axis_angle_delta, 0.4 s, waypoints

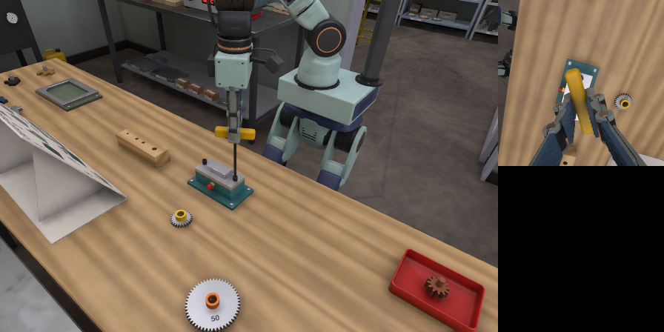R 502 47 202, 0 1 -100, 85 53 1, 17. Base. Camera 964 439 596, -62 -47 -63, -62 78 3

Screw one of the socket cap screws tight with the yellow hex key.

position: 0.0 0.0 -0.1; rotation: 0.00 0.00 -1.00 53.6; gripper: 0.0
base: 0.0 0.0 0.0
